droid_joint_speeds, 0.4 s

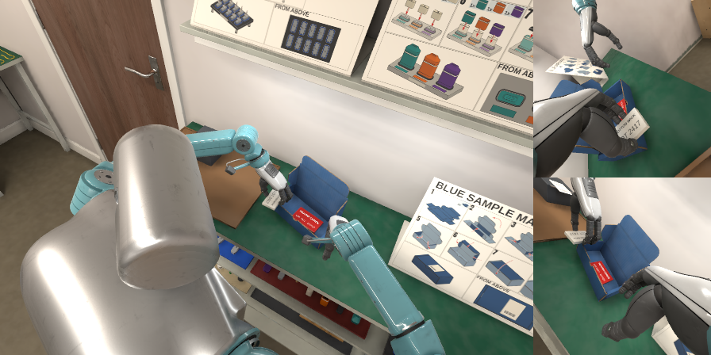R joints 78 45 -74 120 56 -70 48, 472 -102 957, -6 5 -100, 88 48 -3, 62, tips 15 8 125, 21 85 125, 4 85 125. L joints 60 42 -52 103 77 -70 -28, 496 135 920, 7 2 -100, -26 96 0, 40, tips 15 -21 124, 21 -75 125, 4 -75 125. Torso joints 292. Base. Camera 17 -292 1741, 48 46 -75, 72 -69 3

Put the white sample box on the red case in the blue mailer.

[0.00, 0.00, 0.00, 0.00, 0.00, 0.00, 0.00, 0.35, 0.000, 0.000, 0.000, 0.000, 0.000, 0.000, 0.000, 0.000, 0.000, 0.27, -0.83, -0.18, -1.04, 0.00, 0.01, -0.57, 0.74, 0.000, 0.000, 0.000, 0.000, 0.000, 0.000, 0.000, 0.000, 0.000, 0.000, 0.000, 0.000, 0.000]
